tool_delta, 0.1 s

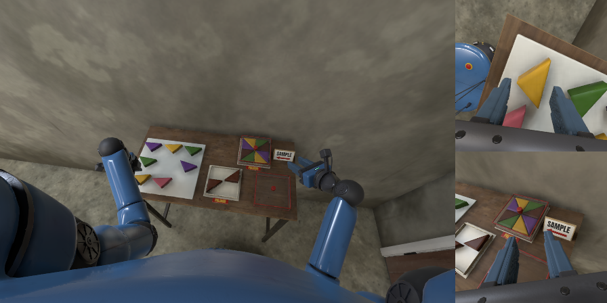R 257 661 362, -35 58 74, 91 0 42, 38. L -393 793 369, 0 100 0, -9 0 100, 56. Base. Camera 855, 0 85 53, 100 0 0

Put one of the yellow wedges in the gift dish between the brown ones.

R500500500 L500500507500500500500 B500500500
